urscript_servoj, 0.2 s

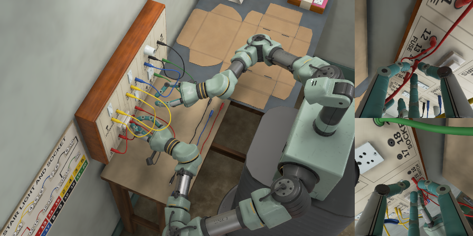R joints 59 33 -72 123 27 -74 -36, 585 -18 216, 84 45 -30, -54 69 -48, 20, tips 0 -18 146, 16 9 147, -15 9 147. L joints 58 39 -79 120 6 -76 -17, 618 100 201, 96 -24 -14, 28 82 51, 20, tips 0 18 147, 16 -9 146, -16 -9 147. Torso joints 365. Base. Camera 155 766 1660, 20 -45 -87, -91 -41 0
servoj([1.0338, 0.5755, -1.2486, 2.1464, 0.4736, -1.2891, -0.6270]) # right
rq_move(219) # right
set_thumb([0.000, -0.018, 0.146]) # right
set_index([0.016, 0.009, 0.147]) # right
set_middle([-0.015, 0.009, 0.147]) # right
servoj([1.0126, 0.6758, -1.3809, 2.0865, 0.1000, -1.3299, -0.2973]) # left
rq_move(219) # left
set_thumb([0.000, 0.018, 0.147]) # left
set_index([0.016, -0.009, 0.146]) # left
set_middle([-0.016, -0.009, 0.147]) # left
set_torso([0.365])
set_base([0.000, 0.000, 0.0000])

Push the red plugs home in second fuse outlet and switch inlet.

servoj([1.0345, 0.5745, -1.2488, 2.1462, 0.4742, -1.2901, -0.6273]) # right
rq_move(218) # right
set_index([0.016, 0.010, 0.147]) # right
servoj([1.0006, 0.6276, -1.3759, 2.0605, 0.0933, -1.4300, -0.3108]) # left
set_middle([-0.016, -0.009, 0.146]) # left
set_base([0.000, 0.000, -0.0001])
